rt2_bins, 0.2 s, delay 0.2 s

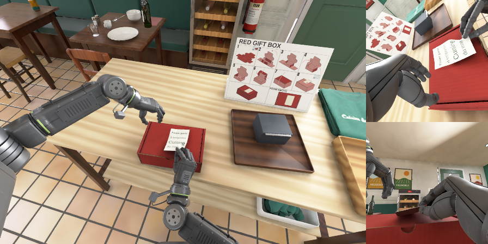R 433 18 888, 94 23 -26, 35 -54 77, 0, tips 13 35 104, 18 43 106, 4 43 104, -10 41 102, -24 40 92. L 542 115 922, 0 0 -100, -27 96 0, 34, tips 13 -16 104, 17 -63 105, 3 -63 105, -11 -64 102, -23 -66 92. Base. Head 0 50. Camera 129 2 1417, 64 0 -77, 0 -100 0

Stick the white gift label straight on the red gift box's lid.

0 128 128 128 128 128 128 255 128 128 128 128 128 128 128 128 128 128 128 128 128 128 128 123 101 120 128 128 128 147 128 128 128 128 128 128 128 128 128 128 128 128 128 128 128 128 128 128 128 128
